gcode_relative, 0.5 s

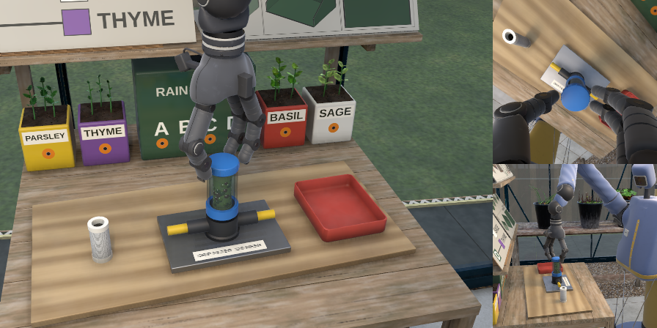R 661 106 171, 0 1 -100, 47 -88 -1, 55, tips 0 -40 177, 15 38 178, -15 39 178. Camera -59 382 648, 77 -34 -54, -39 -92 3

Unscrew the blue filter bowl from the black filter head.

G91 G1 X1.3 Y-0.2 Z-0.3 A-0.1 B0.5 C-55.6 S55.7
